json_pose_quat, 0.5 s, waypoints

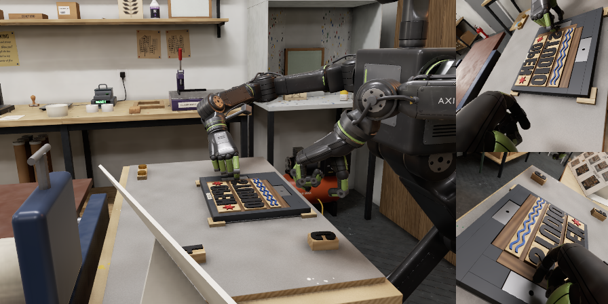R 452 -120 29, -17 0 -98, 1 100 0, 18, tips 17 24 106, 17 69 108, 6 45 63, -10 43 56, -22 42 51. L 358 240 106, 0 0 -100, -71 71 0, 21, tips 16 -22 107, 17 -71 108, 6 -44 74, -10 -40 66, -21 -39 59. Base. Camera 656 906 386, -17 -95 -26, -98 18 -2
{"right": {"position": [0.452, -0.120, 0.029], "rotation": [0.087, -0.003, -0.996, 0.000], "gripper": 0.018, "thumb": [0.017, 0.024, 0.106], "index": [0.017, 0.069, 0.108], "middle": [0.006, 0.045, 0.063], "ring": [-0.010, 0.043, 0.056], "little": [-0.022, 0.042, 0.051]}, "left": {"position": [0.358, 0.240, 0.106], "rotation": [0.001, 0.382, -0.924, 0.001], "gripper": 0.021, "thumb": [0.016, -0.022, 0.107], "index": [0.017, -0.071, 0.108], "middle": [0.006, -0.044, 0.074], "ring": [-0.010, -0.040, 0.066], "little": [-0.021, -0.039, 0.059]}, "base": [0.000, 0.000, 0.000]}

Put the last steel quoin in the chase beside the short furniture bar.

{"right": {"position": [0.452, -0.119, 0.032], "rotation": [0.088, -0.003, -0.996, 0.000], "gripper": 0.022, "thumb": [0.016, 0.023, 0.106], "index": [0.016, 0.073, 0.108], "middle": [0.006, 0.045, 0.062], "ring": [-0.010, 0.042, 0.056], "little": [-0.021, 0.041, 0.052]}, "left": {"middle": [0.006, -0.044, 0.073], "ring": [-0.010, -0.040, 0.065]}, "base": [0.000, 0.000, 0.001]}
